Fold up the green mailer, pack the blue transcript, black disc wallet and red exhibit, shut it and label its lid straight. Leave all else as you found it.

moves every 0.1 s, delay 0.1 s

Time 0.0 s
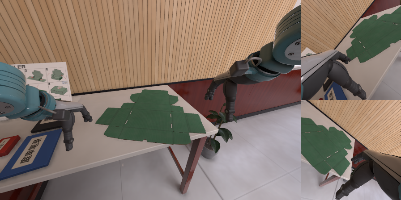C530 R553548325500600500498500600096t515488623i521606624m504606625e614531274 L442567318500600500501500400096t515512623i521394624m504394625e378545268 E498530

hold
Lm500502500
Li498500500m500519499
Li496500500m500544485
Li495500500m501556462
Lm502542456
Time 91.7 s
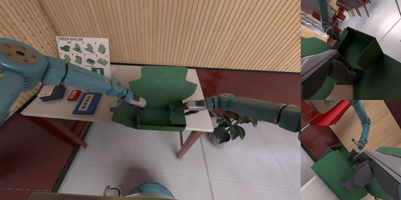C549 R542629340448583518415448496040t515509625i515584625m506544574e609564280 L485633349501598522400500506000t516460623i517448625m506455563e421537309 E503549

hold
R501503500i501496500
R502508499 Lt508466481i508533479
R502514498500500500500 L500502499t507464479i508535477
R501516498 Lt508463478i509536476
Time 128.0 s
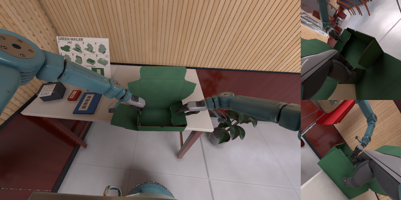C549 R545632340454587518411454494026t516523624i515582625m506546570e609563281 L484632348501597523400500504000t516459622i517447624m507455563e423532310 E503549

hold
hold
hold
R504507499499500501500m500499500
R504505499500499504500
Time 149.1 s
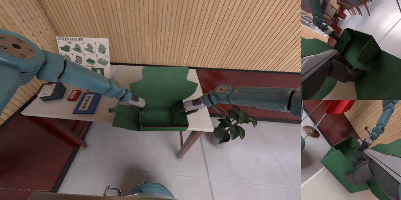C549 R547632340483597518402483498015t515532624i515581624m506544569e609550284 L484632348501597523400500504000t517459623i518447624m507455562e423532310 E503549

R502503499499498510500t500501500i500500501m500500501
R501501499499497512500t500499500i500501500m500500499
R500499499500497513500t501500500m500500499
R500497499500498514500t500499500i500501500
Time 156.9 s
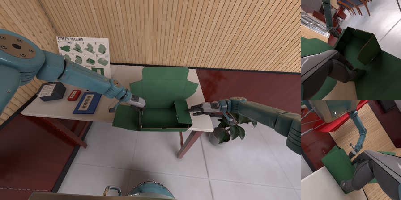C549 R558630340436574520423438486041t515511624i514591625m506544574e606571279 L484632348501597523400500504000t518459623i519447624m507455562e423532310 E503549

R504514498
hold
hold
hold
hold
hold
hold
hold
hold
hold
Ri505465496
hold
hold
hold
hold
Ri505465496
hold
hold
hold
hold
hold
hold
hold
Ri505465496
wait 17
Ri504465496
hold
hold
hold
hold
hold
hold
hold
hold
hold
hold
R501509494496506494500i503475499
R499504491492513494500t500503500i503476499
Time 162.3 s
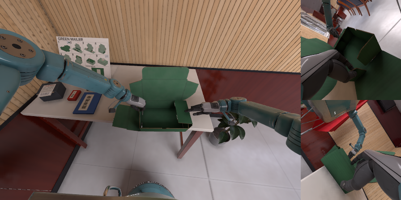C549 R558629340437575521423438488041t515511624i515590625m506544574e607571279 L484632348501597523400500504000t518459623i519447624m507455562e423532310 E503549

R497502489491517494500t500501500i501486500
R497502489491517494500t500496500i500495500
R497502489490516495500t500493500i500501500
R496502490490516495500t500493500i501502500
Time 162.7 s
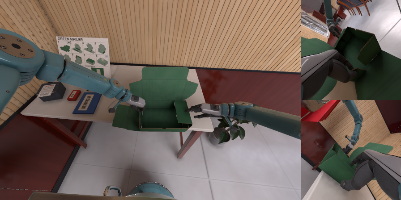C549 R557628336447581525420442516040t515511624i514587625m506544574e618565268 L484632348501597523400500504000t518459623i519447624m507455562e422532309 E503549

R496501490490517496500
R496500490491517496500
R496500490491517497500
R496500491491517497500t500498500i501499501
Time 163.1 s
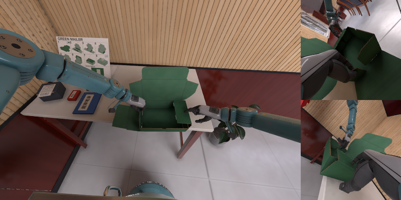C549 R556628332457587525425450543047t515505624i514591625m506544574e624561260 L484632347501597523400500504000t518459623i519447624m507455562e422532309 E503549

R496500491492517497500t500495500i502501501
R495500491494518497500i502501501
R494501490496519497500
R493501490497518496500i501498501
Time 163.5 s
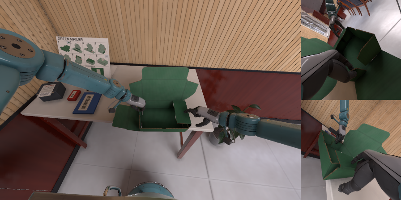C549 R554627328469591527440459569054t515501624i516596625m506544574e627559253 L484632347501597523400500504000t518459623i519447624m507455562e422532309 E503549

R493501491498519496500i501496501
R492501491499519496500
R492502491499519497500i500493501
R492502493499520497500
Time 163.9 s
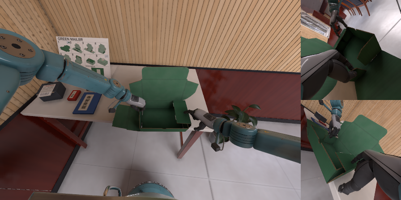C549 R552627325480593532457462582055t515501624i516597625m506544574e627564250 L484632347501597523400500504000t518459623i519447624m507455562e422532309 E503549

R492501494498520497500i500492501
R491501494498519498500i501491501
R491502496498519499500i501491501
R491502497497520499500
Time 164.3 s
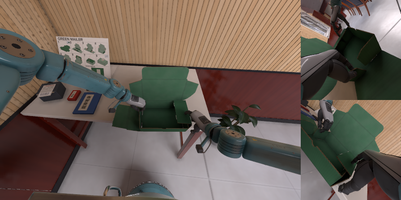C549 R549627323492593535481464591054t515501624i515595625m506544574e623572252 L484632347501597523400500504000t518459623i519447624m507455562e422532309 E503549

R490502497497520499500i501492501
R491502497497518499500
R494503497498512500500i501492501
hold
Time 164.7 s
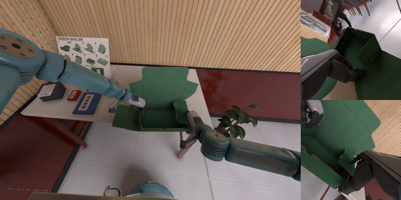C549 R546626322502594534507466594053t515501624i515595625m506544574e613583259 L484632347501597523400500504000t518459623i519447624m507455562e423532309 E503549

Ri501491501
Ri500491501
R499503500
R499503502
R500503504
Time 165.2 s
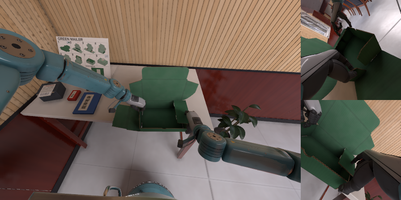C549 R546626322503594534508466594053t515501624i515594625m506544574e612584259 L484632348501597523400500504000t518459623i519447624m507455562e422532309 E503549

R500504505i501492500
R500505506
R500506506i501496500
R500506506
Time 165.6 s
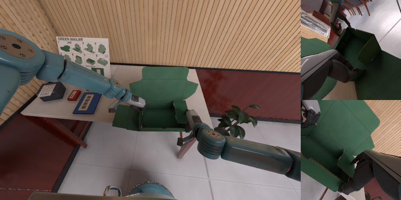C549 R546626325502594535508465593052t515499624i515588625m506544574e612584260 L484632348501597523400500504000t518459623i519447624m507455562e423532310 E503549

R500506507i500499501
R501506506i500501501
R501507504t500501501i500502501
R501509503
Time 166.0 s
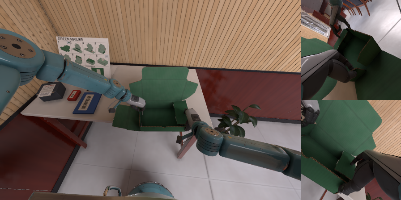C549 R546627326503594534508466594052t515499624i515589626m506544574e611584261 L484632348501597523400500504000t518459623i519447624m507455562e422532309 E503549

R500511501i500501500
R501512501
hold
Ri501497501
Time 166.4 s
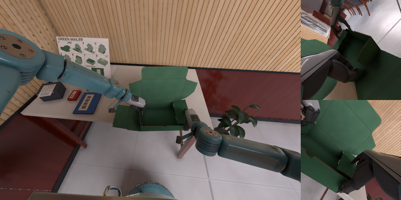C549 R546628327502593535508465593054t515500625i514595625m506544574e611585260 L484632348501597523400500504000t518459623i519447624m507455562e423532310 E503549

Ri501496501
R501509501
Ri501495501
hold
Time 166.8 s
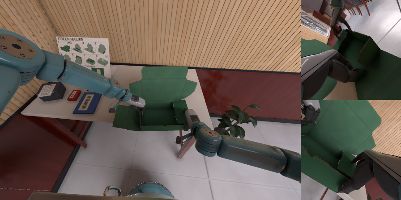C549 R546628327503593536508464593054t515500625i515595625m506544574e611585260 L484632348501597523400500504000t518459623i519447624m507455562e423532310 E503549

hold
R502509502t500503499i501494500
R502510502
R502510503
R502511503t500505500i500491501
R502511503t501517500i501480501m500500497
